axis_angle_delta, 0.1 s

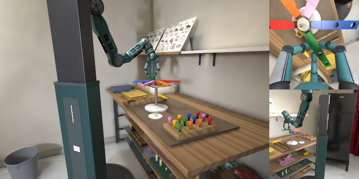R 355 -274 255, -2 2 -100, 23 97 2, 30, tips 0 -23 151, 23 13 152, -19 11 151. Base. Camera -741 -651 401, 88 42 -21, 43 -90 -3

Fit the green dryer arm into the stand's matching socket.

position: 0.3 -0.1 -0.1; rotation: 0.05 0.71 -0.71 1.4; gripper: 1.5; thumb: 0.0 -0.1 0.0; index: -0.5 -0.3 -0.2; middle: 0.1 0.0 0.0
base: 0.0 0.0 0.0
